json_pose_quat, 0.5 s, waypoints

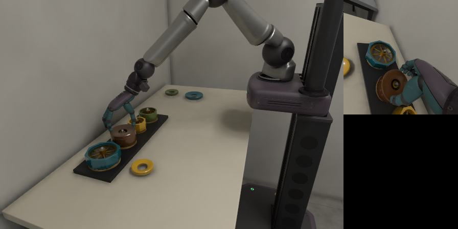R 590 358 93, 1 0 -100, 74 67 0, 74, tips 15 2 124, 21 91 125, 4 92 126, -12 92 121, -27 93 108. Base. Camera 111 988 490, 35 -83 -42, -93 -37 -5
{"arm": {"position": [0.590, 0.358, 0.093], "rotation": [0.002, 0.407, 0.914, 0.001], "gripper": 0.074, "thumb": [0.015, 0.002, 0.124], "index": [0.021, 0.091, 0.125], "middle": [0.004, 0.092, 0.126], "ring": [-0.012, 0.092, 0.121], "little": [-0.027, 0.093, 0.108]}, "base": [0.000, 0.000, 0.000]}

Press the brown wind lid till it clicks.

{"arm": {"position": [0.591, 0.358, 0.078], "rotation": [0.003, 0.407, 0.914, 0.007], "thumb": [0.015, 0.003, 0.124], "index": [0.021, 0.092, 0.126], "middle": [0.004, 0.091, 0.126], "ring": [-0.012, 0.091, 0.121]}, "base": [0.000, 0.001, 0.000]}
